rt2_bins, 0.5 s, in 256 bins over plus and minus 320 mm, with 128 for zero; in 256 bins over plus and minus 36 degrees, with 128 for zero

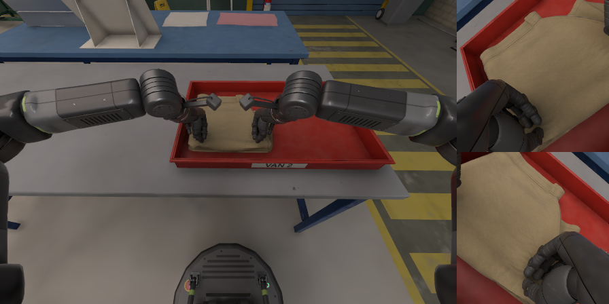R 489 -95 57, -18 10 -98, 98 12 -17, 3, tips 16 40 122, 21 57 124, 4 60 124, -12 61 122, -28 63 109. L 491 86 57, -19 -9 -98, -97 15 17, 4, tips 16 -39 122, 21 -56 124, 4 -60 125, -13 -58 122, -28 -61 109. Base. Head 0 46. Camera 148 0 463, 58 0 -82, 0 -100 0

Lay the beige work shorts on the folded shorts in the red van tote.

0 128 128 126 128 128 128 221 127 122 130 128 131 129 128 129 129 128 129 128 128 128 128 128 128 126 128 128 128 244 128 128 129 128 129 128 128 128 128 128 130 128 128 130 128 128 128 128 128 128
